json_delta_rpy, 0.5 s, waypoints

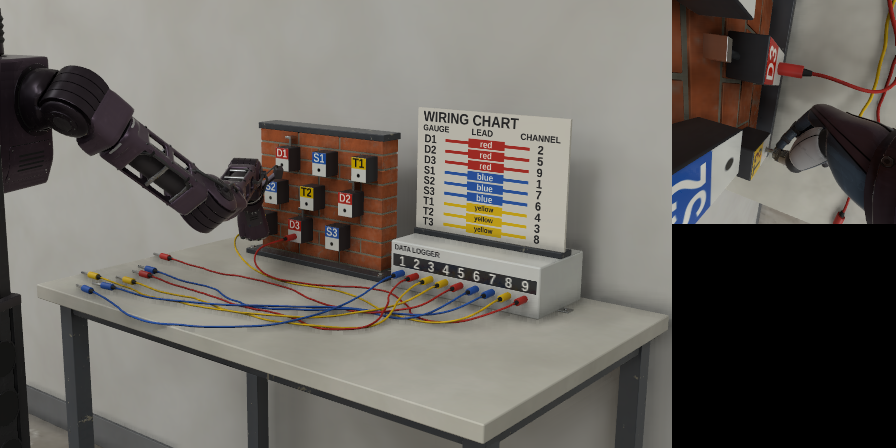R 654 -208 71, 78 50 -37, -18 -39 -90, 0, tips 13 34 103, 14 46 104, 6 38 52, -8 36 47, -19 35 43. Base. Camera -1293 -1158 561, 91 35 -22, 36 -93 0

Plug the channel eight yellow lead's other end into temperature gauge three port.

{"arm": {"position": {"x": -1.8, "y": -0.6, "z": 0.5}, "rotation": {"roll": 0.1, "pitch": 0.0, "yaw": 0.2}, "grip": 0.07, "thumb": {"thumb_x": -0.8, "thumb_y": -9.9, "thumb_z": 1.2}, "index": {"index_x": -0.8, "index_y": 8.0, "index_z": 0.7}, "middle": {"middle_x": -1.0, "middle_y": -0.1, "middle_z": 7.3}, "ring": {"ring_x": 0.0, "ring_y": -1.3, "ring_z": 5.6}, "little": {"little_x": 1.0, "little_y": -2.5, "little_z": 6.1}}, "base": {"forward": 0.0, "left": 0.1, "turn_left": 0.1}}
